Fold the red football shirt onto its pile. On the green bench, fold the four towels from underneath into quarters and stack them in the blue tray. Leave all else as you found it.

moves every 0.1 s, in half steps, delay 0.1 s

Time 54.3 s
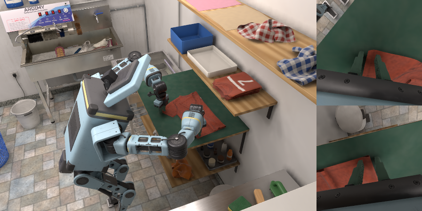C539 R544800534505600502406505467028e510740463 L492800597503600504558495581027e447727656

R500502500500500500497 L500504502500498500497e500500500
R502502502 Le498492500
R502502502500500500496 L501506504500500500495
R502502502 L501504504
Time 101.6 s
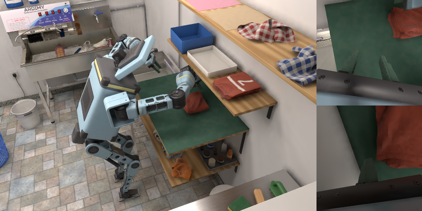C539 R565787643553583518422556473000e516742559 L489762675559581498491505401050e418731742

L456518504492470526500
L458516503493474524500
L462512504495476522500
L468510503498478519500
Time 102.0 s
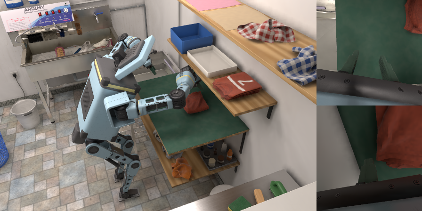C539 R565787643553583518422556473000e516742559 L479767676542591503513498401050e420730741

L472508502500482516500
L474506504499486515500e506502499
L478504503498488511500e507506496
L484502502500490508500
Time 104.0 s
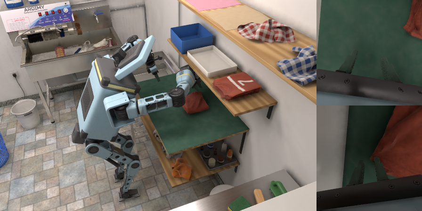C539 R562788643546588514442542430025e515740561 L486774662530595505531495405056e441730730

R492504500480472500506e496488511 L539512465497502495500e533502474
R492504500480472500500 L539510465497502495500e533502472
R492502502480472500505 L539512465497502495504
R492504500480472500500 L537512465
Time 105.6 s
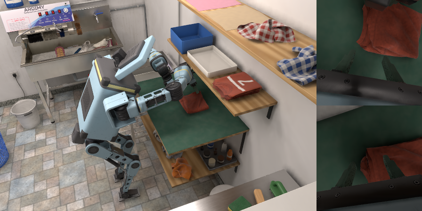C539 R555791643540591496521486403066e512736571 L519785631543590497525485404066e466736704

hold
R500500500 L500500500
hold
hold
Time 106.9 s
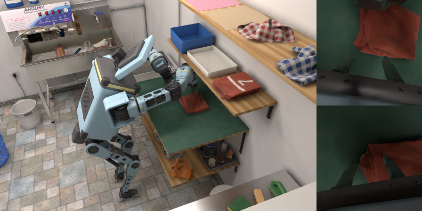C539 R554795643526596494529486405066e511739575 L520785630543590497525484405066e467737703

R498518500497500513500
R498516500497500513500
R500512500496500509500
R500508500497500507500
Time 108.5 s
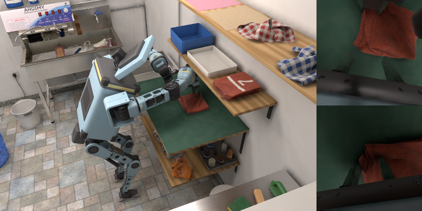C539 R554800641516598487530483406043e509743581 L520785630543590496525484405066e467737703

R503502493498502498500
R503502495498500498495
R503502493
R503502495498500498495
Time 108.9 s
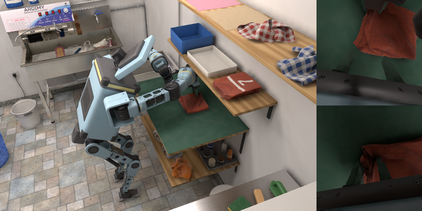C539 R555800640516598485529481406033e509742580 L520785630543590496525484405066e467737703

R503502495
R501500496498500500496
R503502493498500500500
R503502495498500498495
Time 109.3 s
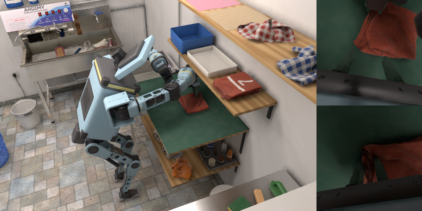C539 R555800639516597484529480407024e509742580 L520785630543590496525484405066e467737703

R503502495498500498500
R501502496498500498490
R503502493498500500490
R503504493500500500494
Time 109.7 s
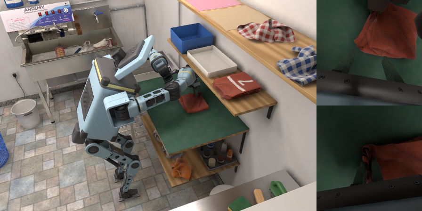C539 R555799638518597482529478407012e509742580 L520785630543590496525484405066e467737703

R501506496500500500494
hold
hold
hold
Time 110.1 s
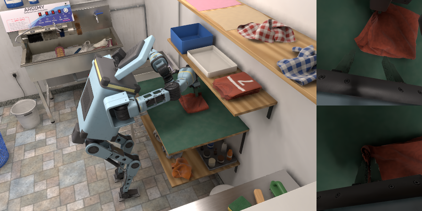C539 R556799637518597482529477407008e510742579 L520785630543590496525484405066e467737703

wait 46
R498506500503500503500 L504504501500500500503
R498506500507500505500 L509506504500500502505
R500508500512498506500 L514510507501500506500
R500506500514498507500 L517514511502500508503
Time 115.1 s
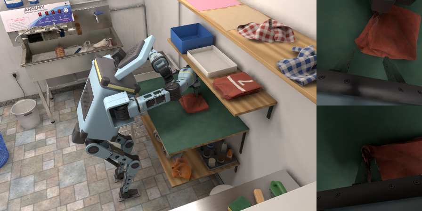C539 R556799637517597485529481406008e510742578 L522786631542591497526485405071e467737703

R498506500516498507500 L519516510500498508500
R498506500516498507500 L519516510499498506503
R498506502516498507500e509498469 L519514510501498506500
R498504502516498507500 L517514511502498508500
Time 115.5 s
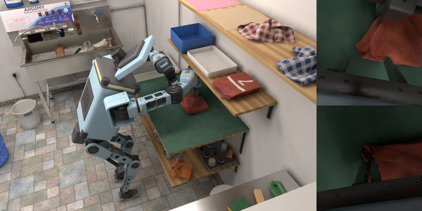C539 R556799637513599496531492405008e513743572 L525789633537593497527486405077e468739702

R498504502516498507500 L514516509500500508500
R498504502516498507500 L514518507499500506500
R498504502513498505500 L509522504499500506500
R498504502509498504500 L505524503499500506503
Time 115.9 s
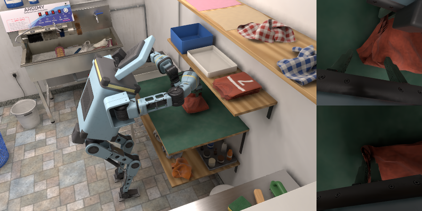C539 R556798637509599506532503405008e514743566 L529793634532595498529488405077e469741700

L502526502497500507500
R498504502502500502500 L502524502497500505500
R498504502502500502500 L500520500499500504500
L500516500499500504500
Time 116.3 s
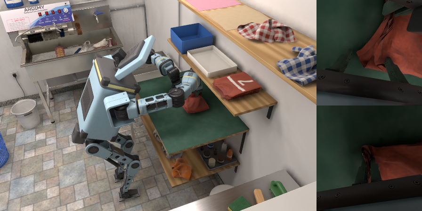C539 R556798637508599509532506406008e515743564 L529798635528596496529488405080e469744700

hold
L502506502500500500495
L502506500
L503506497498500500492
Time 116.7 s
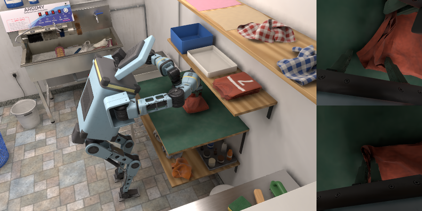C539 R556798637508599509533506406008e515743564 L529799635527596496529488405075e469745699

L503506495
L503506493498500498495
L504506491
L505506493496502499494
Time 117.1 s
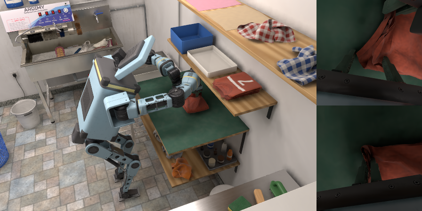C539 R556798637508599509533506406008e515743564 L529799634527596496529488405066e470746699

L504506491
L503506493496500499495
L504506491e500498500
L505506493496502499495
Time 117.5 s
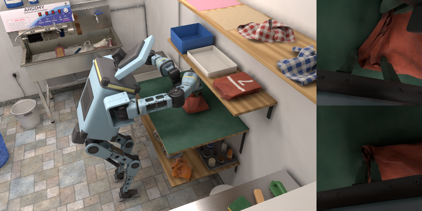C539 R556798637508599509533506406008e515743564 L529799633527596494529486405056e470746699

L504506491
L505506493498500498494
L504506491496500499500
L505506493496502499495
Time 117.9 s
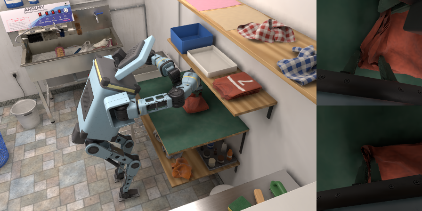C539 R556798637508599509533506406008e515743564 L530799632528596493528484405046e470746698

L504506491
L505506493498500498495
L505506493
L503506495498500498495
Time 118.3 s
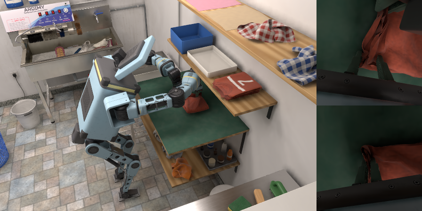C539 R556798637508599509533506406008e515743564 L530799630528595490528482406036e470746698

L503506493
L503506495498500500495
L505506493498502500500
L503506493498502500495
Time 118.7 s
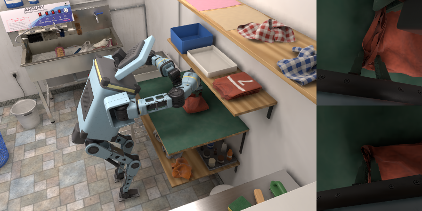C539 R556798637508599509533506406008e515743564 L531799629529595489527481406027e470747698

L503506493498500498500
L503506495498500498494
L505506493
L503508495498500500491
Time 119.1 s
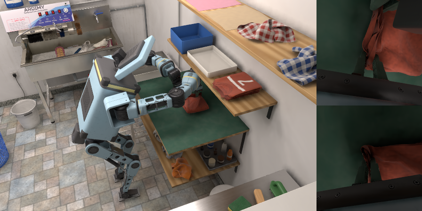C539 R556798637508599509533506406008e515743564 L531799628530595487526479406018e470747698

L503508493498500500491
L503510495500500502495
L503508495500500502495
hold
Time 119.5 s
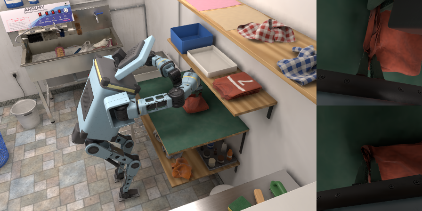C539 R556798637508599509533506406008e515743564 L532799627530595486526478406007e470747697

hold
R496504501502494498500 L496506499502486498500
R493502497501490494500 L491502498505476495500
R491498496499494494500 L489498496507482494500
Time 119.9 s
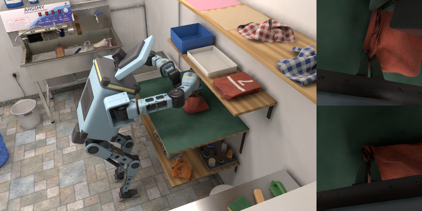C539 R555798636510599510535506407008e515743563 L531798627532594489532478408007e470747697

R488494494499500494500 L487494497509494494500
R487490495501502494500 L485492497509500494500
R486486493503502493500 L482490494509502494500
R484486491503504495500 L480486492509502494500
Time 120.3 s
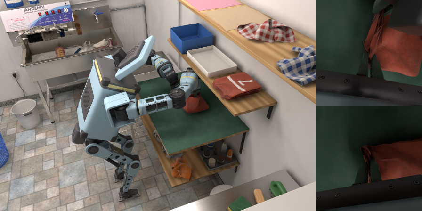C539 R553797635515598509536503407008e516742559 L529797626537593496535482408007e471745696

R479486490501506496500 L478484493509502494500e501476494
R477484489501504496500 L474484494509502496500
R475482487503504493500 L472484492509504496500
R470484486503506495500 L469484491509504496500
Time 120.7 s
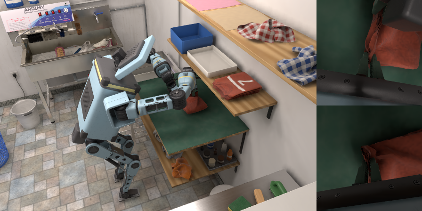C539 R548793633519598510533503406008e516739554 L523793625541591502533487406007e471740695

R470484484501506496500 L467482491509504496500
R470484484500506498500 L467484491507506496500
R470484486500508498500 L467484491506508499500
R472484486500510500500 L468482493504510501500
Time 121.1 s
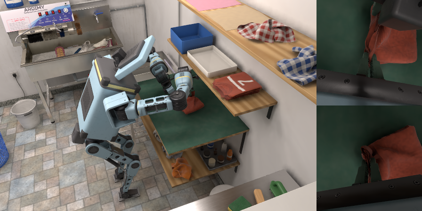C539 R541789630522597510528503404008e517737549 L517790622544590505528492404007e471737693

R474484483500512500500 L468482495505512503500
R471484482498514502500e499482488 L470484496505514503500e495480505
R471482480497516503500e496480491 L469484497503516503500e497484503
R471482480497520503500e496482493 L467482497503520503500e493488514
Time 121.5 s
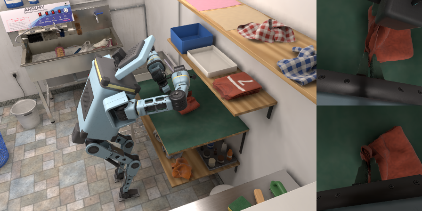C539 R535786626522597507519503402008e516734546 L510786621543590504519495402007e470734694

R470484478497522505500 L467482499503522505500e491490516
R475482479497524505500 L471480500503524505500e489484517
R475484479497526507500 L476484501503526505500
R477486481497526507500 L480484502503526505500
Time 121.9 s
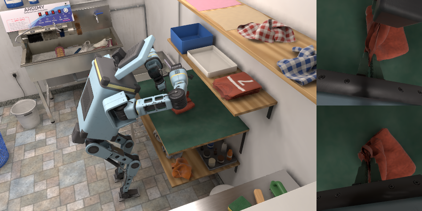C539 R529782621520598501502501400008e516730544 L503782621540592499503498400007e468731697

R482482484499524506500 L482482504503526505500
R486482485499524506500 L487482507505524505500
R491482488501524506500 L492484510505524503500
R492484490503524505500 L496484511507524503500
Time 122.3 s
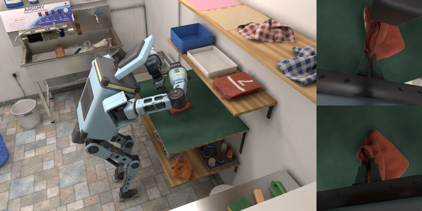C539 R525778618515599498484500401008e515728543 L500778622536593494484500401007e466729701

R492484492505526505500 L497484513507524503500
R490484494506526507500 L497482513507526503500
R489484496508524506500 L496484517507526503500
R489484496509524504500 L498484519507524503500
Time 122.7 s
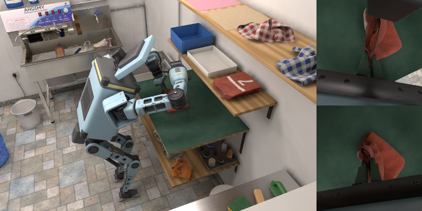C539 R523775616510599499466503406008e515728541 L499775625533594492466504406007e464728704

R489484496509526504500 L498484517507524503500
R487484499509526504500e496492484 L498484519508524500500
R488484501511524504500e495486487 L499484521508524500500
R488482501511522504500e496492484 L500482518508524500500
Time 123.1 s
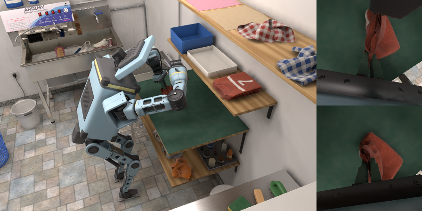C539 R521771616508600505449508414008e514727538 L499771629531595492449509414007e462728707

R490482500511522504500 L502482518506524501500
R490484502509522502500 L502484518506522501500
R490482502509522502500 L502484518506522499500
R490480502509520502500 L504480516506520499500
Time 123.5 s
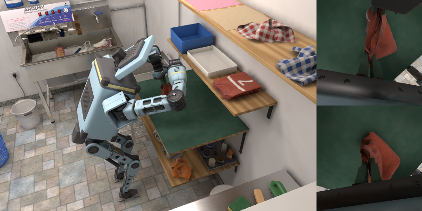C539 R518767616507599511435513425008e514725535 L499767633529595491436513425007e460727710

R492482502509520502500 L504480516506520499500e488488511
R493482506508518500500 L505480515506520499500
R495480505508518500500 L508480517506518499500
R497478507508518500500 L510480516506518499500
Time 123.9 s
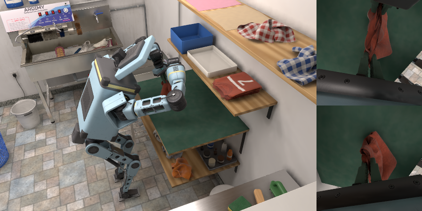C539 R517763617508598516425517435008e513724533 L500763637529595490425516436007e458725713

R499480506506516501500 L510482516506518499500
R500480508506516501500 L512480516505516497500
R500480508508516500500 L514478517503516497500
R500480508508514498500 L514480517503516497500
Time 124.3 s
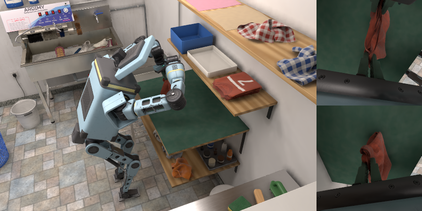C539 R517759618510597520418519446008e512722533 L502759640529595490418520446007e456724714

R502480510506514499500e494482501 L514480517503514497500
R503480512506514499500 L512480516504514499500
R502480510506514499500 L514480515504514499500
R504480509506512499500 L513482513503512497500
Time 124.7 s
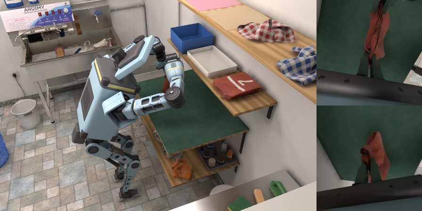C539 R517755621513596523413522456008e511719533 L505754644529595490413522456007e455723715

R504482509506512499500 L513482513503512497500
R504482509506510499500 L514482515503512497500
R504482509506510499500 L514484515503510497500
R504484509506510499500 L513484513502510498500
